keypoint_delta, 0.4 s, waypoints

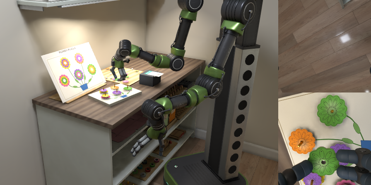R -127 642 1740, -1 100 3, 65 3 -76, 29, tips 0 -23 129, 12 22 130, -12 22 130. L 47 773 1137, -34 94 -1, 86 31 40, 126, tips 0 75 145, 12 -74 147, -12 -74 147. Base. Camera 1538, 0 39 92, 100 -1 0

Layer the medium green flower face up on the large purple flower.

R487508451508499488490499512t500503499i500497499m500497499 L500500500 B500500500
